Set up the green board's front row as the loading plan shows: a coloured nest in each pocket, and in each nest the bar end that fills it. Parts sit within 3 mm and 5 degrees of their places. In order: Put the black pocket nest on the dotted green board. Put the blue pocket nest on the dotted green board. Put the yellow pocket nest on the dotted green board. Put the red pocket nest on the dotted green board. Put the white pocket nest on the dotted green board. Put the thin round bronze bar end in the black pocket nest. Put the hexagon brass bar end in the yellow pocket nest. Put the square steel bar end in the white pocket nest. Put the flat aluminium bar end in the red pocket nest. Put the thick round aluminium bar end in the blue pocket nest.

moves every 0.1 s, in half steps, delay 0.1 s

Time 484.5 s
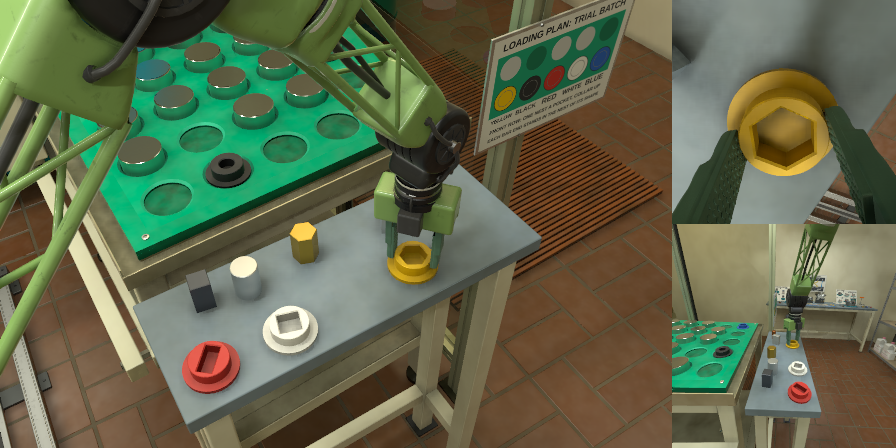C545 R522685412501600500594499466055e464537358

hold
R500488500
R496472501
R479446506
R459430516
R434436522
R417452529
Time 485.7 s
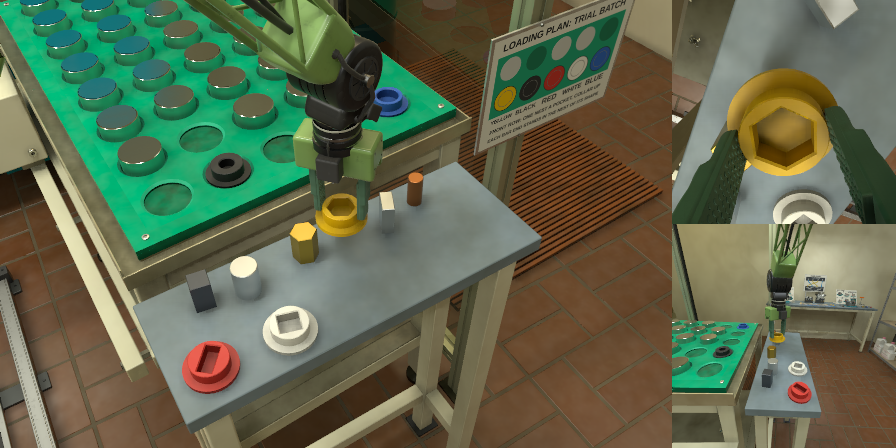C545 R490667423500600500594500466055e438522359

R400500536501498502500
R400500536
R399500534500498500500
R397498534500498500500
R397500534
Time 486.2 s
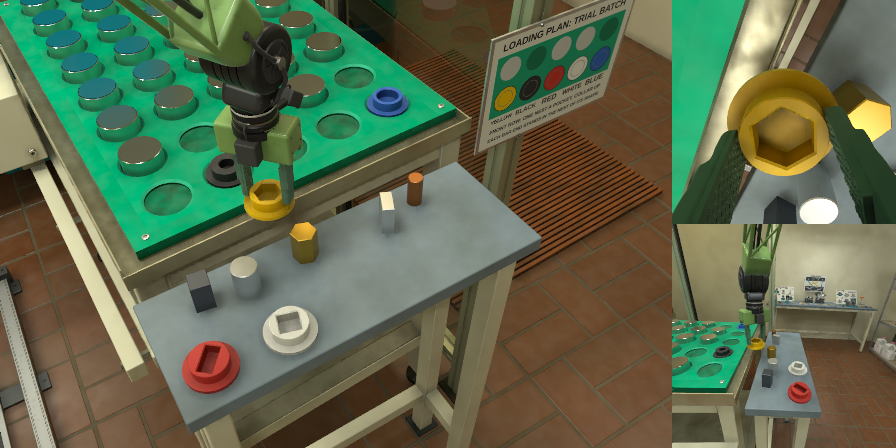C545 R462667432501600500595499468055e422519364

R400502536501498502500
R400502536
R402506535500498500500
R405510532500498500500
R421516528
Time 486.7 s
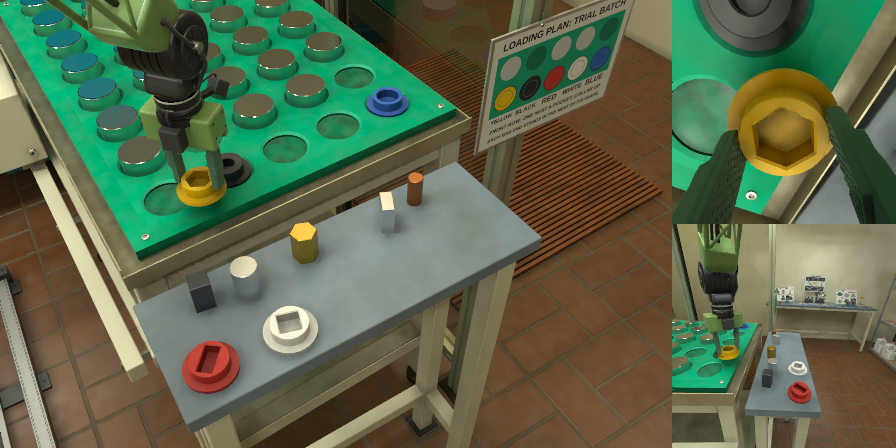C545 R435668441501600500595499470055e408518370

R441518520501498502500
R464520512
R485518506
R497510503
R500504500
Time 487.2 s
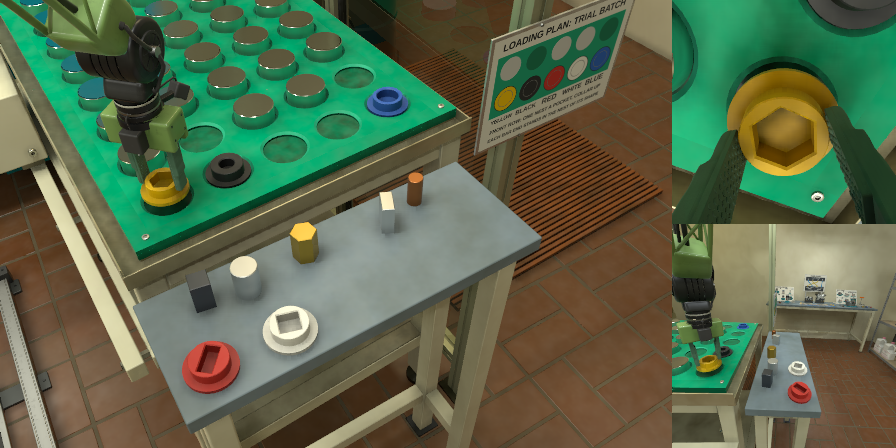C545 R424673445500600500596500471055e404521374

hold
hold
R500504500
R498510501
R500516500
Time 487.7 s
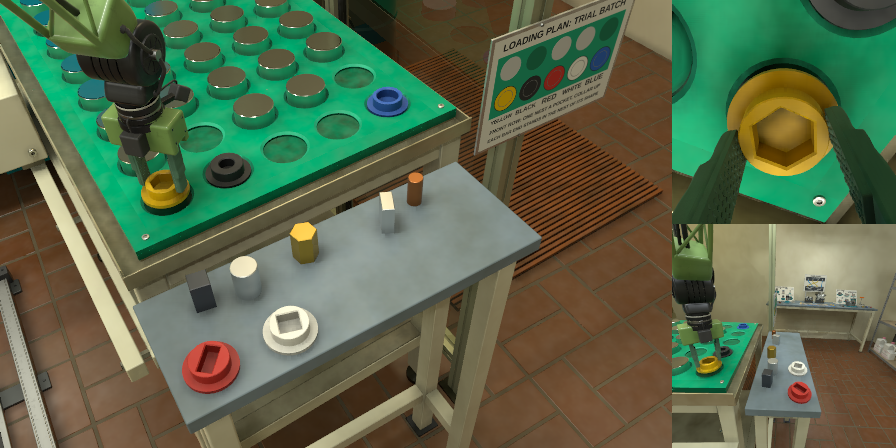C545 R424674445500600500596500471055e404521375

R500520500
R500516500
R500510500
R499504498
hold
